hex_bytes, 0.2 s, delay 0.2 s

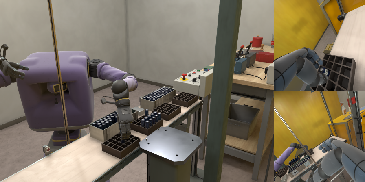R -559 338 1183, 89 42 19, 18 7 -98, 83, tips 17 -11 104, 26 92 107, 7 92 107. L -69 554 946, -1 100 -1, -33 0 94, 28, tips 17 -18 106, 26 -61 107, 7 -61 107. Camera 1529, -1 35 94, 100 2 0

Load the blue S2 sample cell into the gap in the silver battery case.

8008008008008008000008008008008008008008008008007FA7FE804800800800BC47FB7F680180080D8018008147F7
